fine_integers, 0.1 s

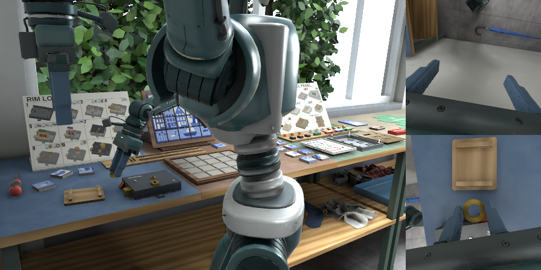R 427 -165 73, 30 32 -90, 75 -67 1, 36. L 252 299 359, -1 -1 -100, -64 76 0, 110. Base. Camera -84 737 452, 24 -94 -25, -97 -25 2
42706,-16519,7338,-26442,-11850,-6148,3575,25202,29934,35900,10731,-29399,62,11000,0,0,0

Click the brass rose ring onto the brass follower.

38221,-19996,7303,-25639,-13218,-5835,0,25190,29935,35905,10732,-29406,51,11000,4,2,0
